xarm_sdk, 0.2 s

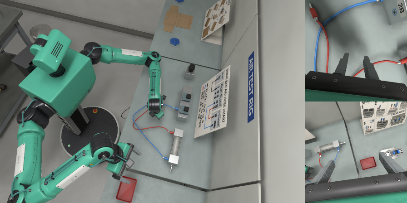R 640 -228 1322, 53 7 -85, 13 -99 0, 110. L 575 196 938, 8 18 -98, 94 -35 1, 37. Base. Camera 720 -339 2177, -16 44 -89, 88 46 7
right.set_servo_cartesian([640.1, -228.2, 1322.5, 179.9, -32.1, 7.5])
right.set_gripper_position(850)
left.set_servo_cartesian([574.9, 196.3, 938.4, 179.3, -11.1, 69.5])
left.set_gripper_position(283)
base.move(0.0, 0.0, 0.0)

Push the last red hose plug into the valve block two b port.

right.set_servo_cartesian([640.3, -228.1, 1322.5, 179.8, -32.1, 7.5])
left.set_servo_cartesian([547.4, 238.3, 938.6, 180.0, -10.3, 78.3])
base.move(-0.1, 0.0, 0.0)
